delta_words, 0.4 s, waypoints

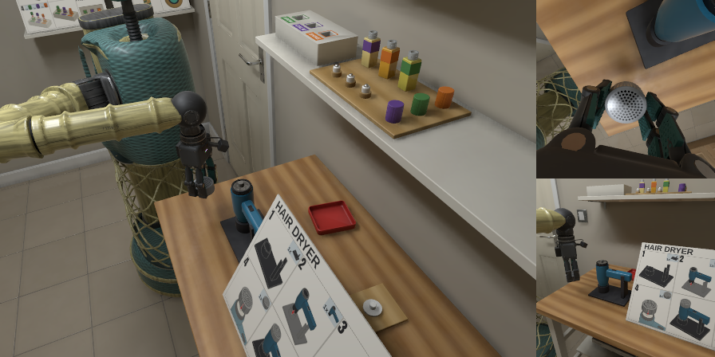R -207 672 796, 0 100 -1, -28 -1 -96, 55. Camera 1643, -2 64 77, 100 4 0

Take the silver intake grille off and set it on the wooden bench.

R left 15 down 77 away 7 cw 5 close 10
